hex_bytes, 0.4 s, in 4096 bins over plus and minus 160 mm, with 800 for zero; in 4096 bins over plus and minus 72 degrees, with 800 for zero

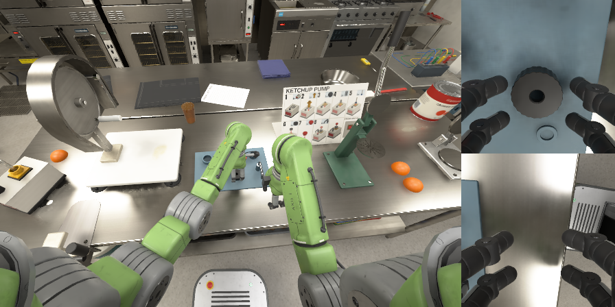R 148 606 274, 0 100 0, 19 0 -98, 42, tips 18 -29 147, 18 29 147, -18 29 146, -18 -29 147. L 26 720 437, 0 100 -1, 9 -1 -100, 54, tips 19 35 147, 18 -35 147, -18 -35 147, -18 35 147. Base. Head 0 53. Camera 766, 0 80 60, 100 0 0

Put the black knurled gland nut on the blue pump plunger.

800800800800800800AB08008008008008008008008008008008008007FE7F98ED800800800918800800800800800800800800800800800800800800800800800
